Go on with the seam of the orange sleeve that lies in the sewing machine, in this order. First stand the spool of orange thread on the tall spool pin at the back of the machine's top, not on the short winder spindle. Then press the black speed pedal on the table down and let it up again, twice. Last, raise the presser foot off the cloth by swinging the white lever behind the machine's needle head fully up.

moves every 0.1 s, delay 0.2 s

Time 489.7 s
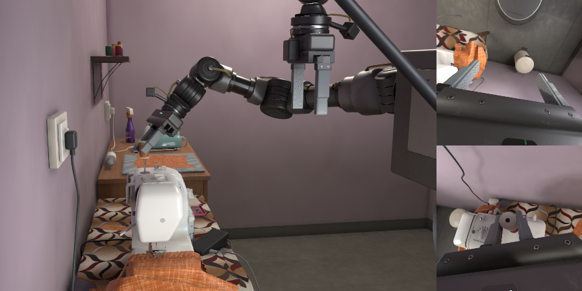C509 R452561573441572463447500585026e551527608 L546523466500600500517500401110e588434414

R500506499
R500506500
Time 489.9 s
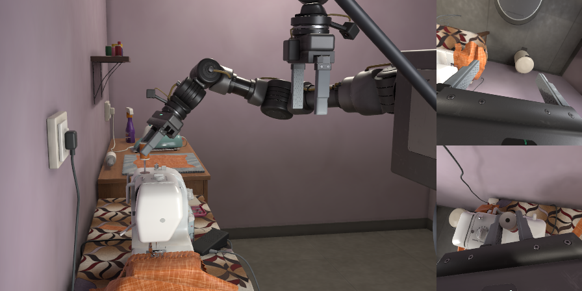C509 R452562573441572463447500585026e551528608 L546522466500600500517500401110e588434414

R500506500
R501505500
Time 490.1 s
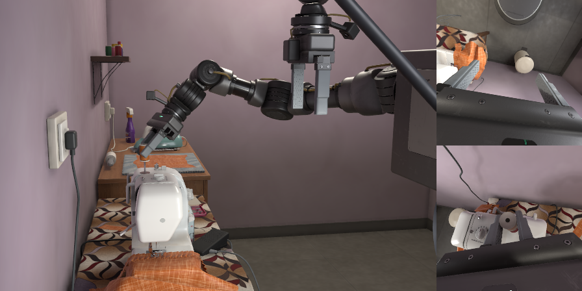C509 R452563573441572463447500585026e551528608 L546522466500600500517500401110e588434414

R501505499
R500505500
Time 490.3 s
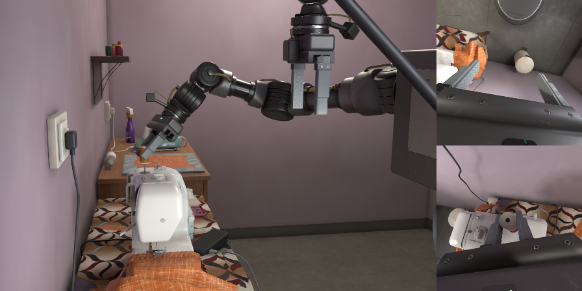C509 R452565573441572463447500585026e551529608 L546522466500600500517500401110e588434414

R500506500
R500506500
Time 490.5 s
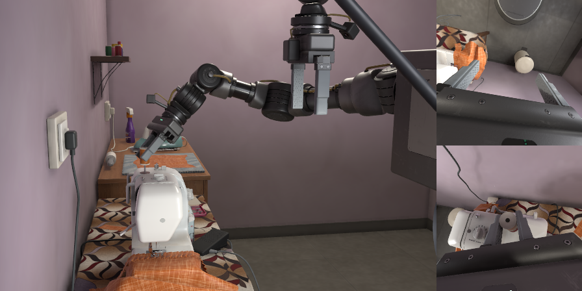C509 R452566573441572463447500585026e552529608 L546522466500600500517500401110e588434414

R500506499
R500505499
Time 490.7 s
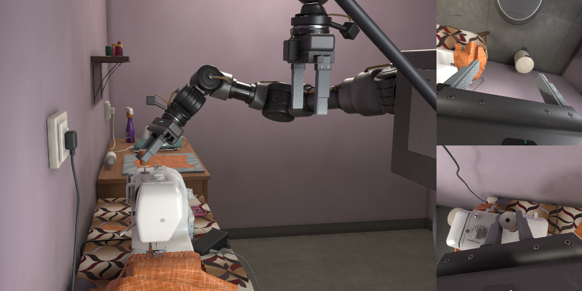C509 R452567573441572463447500585026e552530608 L546522466500600500517500401110e588434414

R500505499
R500505500
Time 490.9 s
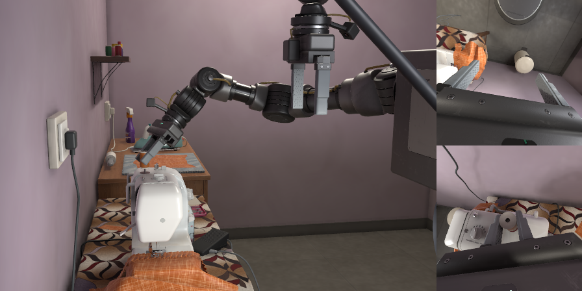C509 R452568573441572463447500585026e552530608 L546522466500600500517500401110e588434414

R500506500
R501506500
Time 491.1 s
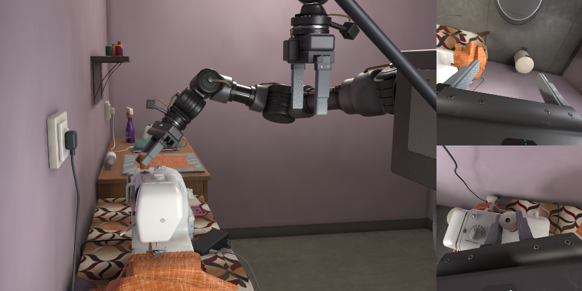C509 R452569573441572463447500585026e552531608 L546522466500600500517500401110e588434414

R501506500
R500504500
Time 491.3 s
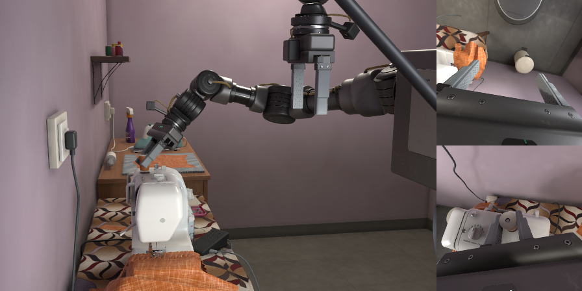C509 R452571573441572463447500585026e552532608 L546522466500600500517500401110e588434414

R500500500
hold
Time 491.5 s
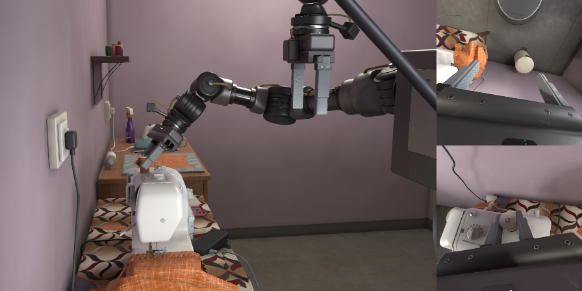C509 R452571573440571463447500585026e552532609 L546522465500600500517500401110e588434414

hold
hold
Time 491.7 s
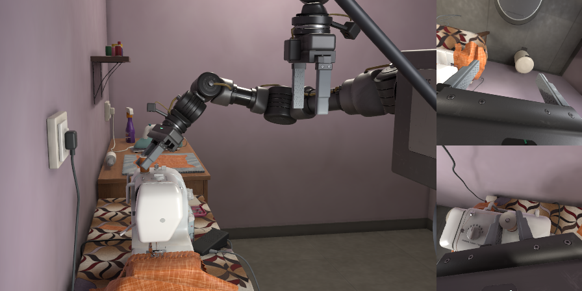C509 R452571573441572463447500585026e552532608 L546522465500600500517500401110e588434414

hold
hold
